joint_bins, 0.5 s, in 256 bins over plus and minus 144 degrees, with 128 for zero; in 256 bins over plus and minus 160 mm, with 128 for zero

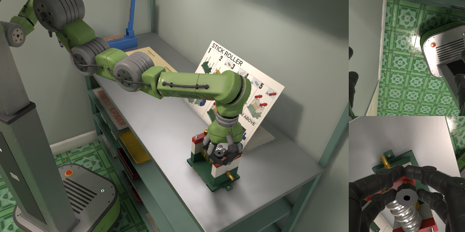R joints 92 38 39 28 131 133 -88, 57 -780 159, 0 -1 -100, -59 81 -1, 0, tips 18 -9 142, 18 4 140, -18 19 146, -18 -20 146. L joints 10 -38 95 61 73 -162 130, 418 256 161, 0 0 -100, -38 -92 0, 126, tips 18 74 147, 18 -74 147, -18 -74 147, -18 74 147. Torso joints 711. Base. Camera -535 -936 809, 68 36 -63, 48 -88 2

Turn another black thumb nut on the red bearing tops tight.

128 124 125 139 121 138 177 42 128 128 128 128 129 128 128 127 128 128 130 127 128 128 128 128 128 128 128 255 128 128 128 128 128 128 128 128 128 128 128 128 128 128 128 128
